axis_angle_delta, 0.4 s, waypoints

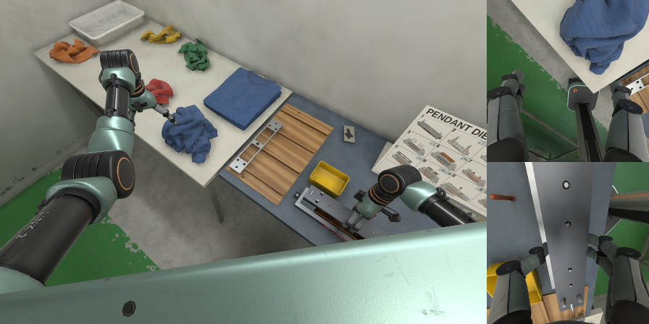R 265 -396 86, -13 16 -98, -68 70 20, 50, tips 0 -33 145, 12 35 147, -12 34 147. L 657 236 218, 0 0 -100, 0 -100 0, 126, tips 0 75 145, 12 -74 147, -12 -74 147. Base. Camera 121 -12 807, 50 -7 -87, -14 -99 0

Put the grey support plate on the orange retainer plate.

right position: 0.0 0.1 -0.7; rotation: 0.18 0.98 -0.03 0.6; gripper: 3.6; thumb: 0.0 3.0 -1.1; index: 0.0 -2.5 -0.6; middle: 0.0 -2.6 -0.8
left position: 0.0 0.0 0.0; rotation: -0.91 -0.41 -0.01 0.1
base: 0.0 0.0 0.0
